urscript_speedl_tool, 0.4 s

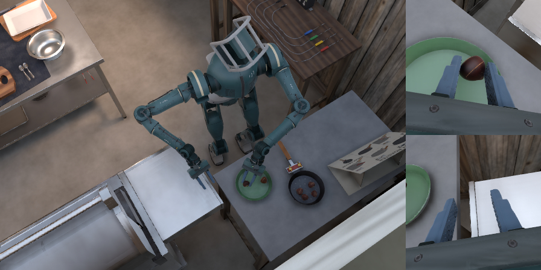R -80 1831 556, 48 58 -66, -81 1 -59, 46. L 122 1873 574, -37 68 -64, -87 -1 49, 33. Base. Camera 2849, -5 91 41, 100 6 0

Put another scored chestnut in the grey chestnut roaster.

speedl(in_tool([0.000, 0.000, 0.000, 0.00, 0.00, 0.00]), a=5) # right
rq_move(148) # right
speedl(in_tool([-0.057, -0.185, -0.104, 0.38, -0.22, -0.51]), a=5) # left
rq_move(253) # left
set_base([0.000, 0.000, 0.000])
